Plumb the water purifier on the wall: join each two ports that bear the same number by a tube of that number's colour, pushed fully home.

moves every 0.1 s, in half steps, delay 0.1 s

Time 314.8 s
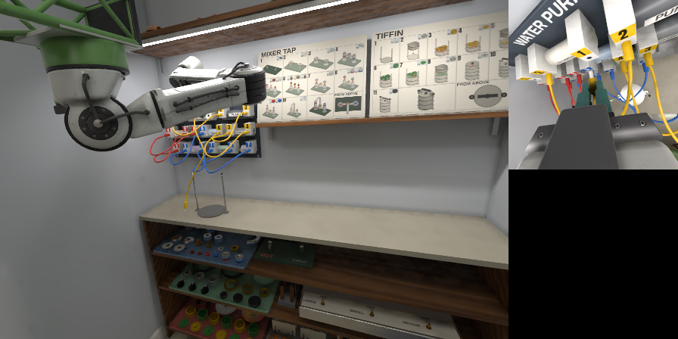C515 R439505526492574567586539467014e496486423

R504502503
hold
hold
hold
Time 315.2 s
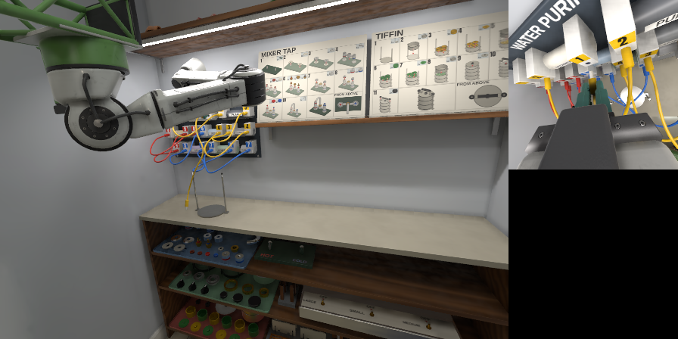C515 R440506528493574567586539467014e496487424

hold
hold
hold
hold
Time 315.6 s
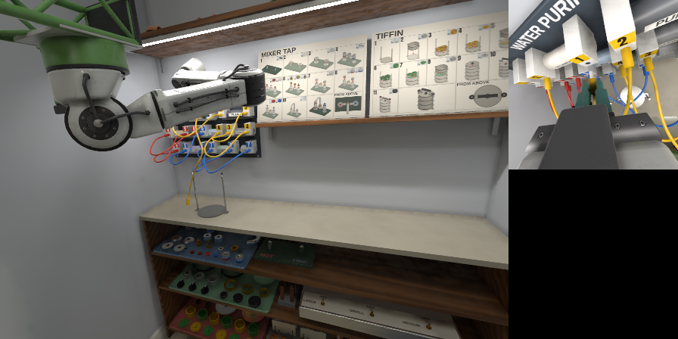C515 R440506528493574567586539467014e496487424

hold
hold
hold
hold
